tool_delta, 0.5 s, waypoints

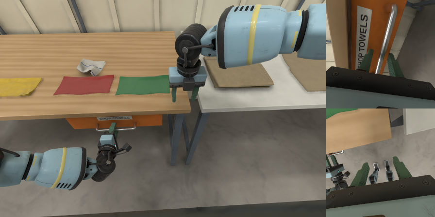R 75 393 374, 1 100 1, 100 -1 5, 60. L -230 605 374, -6 25 97, 0 97 -25, 37. Base. Head -3 50. Camera 1325, 0 77 64, 100 0 0

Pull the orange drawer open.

L500500499500501500476
